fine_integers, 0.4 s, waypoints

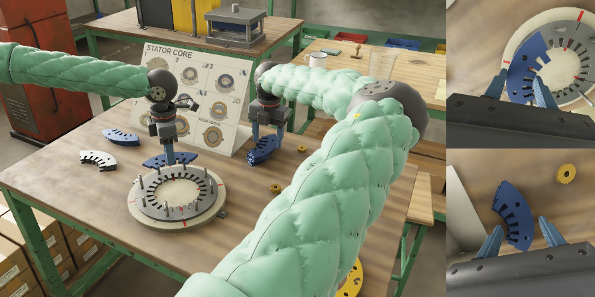R 978 -38 52, 0 0 -100, -8 -100 0, 66. L 751 169 84, 0 0 -100, -76 -65 0, 49. Base. Camera 50 -356 677, 74 38 -56, 43 -90 -3
97832,-3809,5172,31378,-1200,12,6645,75142,16900,8370,28516,-13095,3,4944,0,0,0

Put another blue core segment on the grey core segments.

97882,-3850,3811,31385,-1209,39,6645,75126,16870,4554,28506,-13039,-27,3944,5,-6,-8
